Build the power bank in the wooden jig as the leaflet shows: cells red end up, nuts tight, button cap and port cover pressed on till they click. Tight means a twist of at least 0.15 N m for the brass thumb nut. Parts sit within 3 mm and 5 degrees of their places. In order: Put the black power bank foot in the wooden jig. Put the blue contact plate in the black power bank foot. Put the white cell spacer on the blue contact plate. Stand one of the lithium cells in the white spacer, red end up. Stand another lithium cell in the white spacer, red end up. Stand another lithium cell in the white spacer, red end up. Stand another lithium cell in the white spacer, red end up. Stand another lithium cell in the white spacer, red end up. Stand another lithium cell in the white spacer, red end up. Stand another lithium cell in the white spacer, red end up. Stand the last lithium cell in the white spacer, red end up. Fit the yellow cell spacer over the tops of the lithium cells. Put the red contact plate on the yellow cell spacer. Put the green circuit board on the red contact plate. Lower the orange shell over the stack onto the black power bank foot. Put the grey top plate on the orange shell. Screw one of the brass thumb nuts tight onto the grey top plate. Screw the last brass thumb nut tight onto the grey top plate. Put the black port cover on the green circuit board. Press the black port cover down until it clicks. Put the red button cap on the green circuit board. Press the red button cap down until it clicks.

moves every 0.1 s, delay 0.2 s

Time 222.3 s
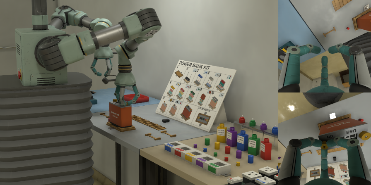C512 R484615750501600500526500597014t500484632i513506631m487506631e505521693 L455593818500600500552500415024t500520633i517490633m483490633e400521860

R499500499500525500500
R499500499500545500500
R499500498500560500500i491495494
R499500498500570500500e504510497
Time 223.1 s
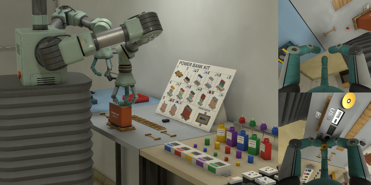C512 R484615750500600499595500530014t500484632i514506631m487507631e507524692 L455593818500600500552500415024t500520633i517490633m483490633e400521860

R499500499500574500500
R498500499500574500500
R498500499500574500500
R499500499500574499500
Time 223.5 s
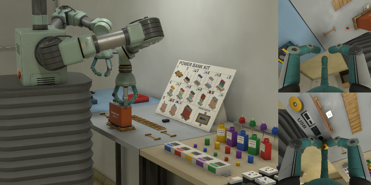C512 R484615749500600500576500435014t500484632i514506631m487507631e509530689 L455594818500600500552500415024t500520633i517490633m483490633e400521860

R499500499500574500500
R499500500500574500500i490496494m508493494
R499500500500574500500
R499500499500574499500
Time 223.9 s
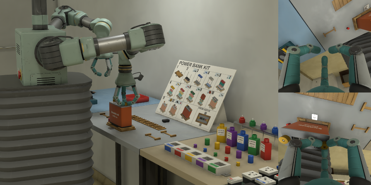C512 R484615749500600500508500400014t500484632i514506631m487507631e510534688 L455594818500600500552500415024t500520633i517490633m483490633e400521860

R499500499500574499500
R499500499501574499500
R499500499501574500500
R499500499501573500500
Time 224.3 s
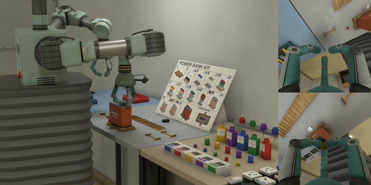C512 R484615749500600499427500432014t500484632i514506631m487507631e511541687 L455594818500600500552500415024t500520633i517490633m483490633e400521860

R499500499500574500500
R499500500500574500500
R500500499500574500500
R500500499500574500500
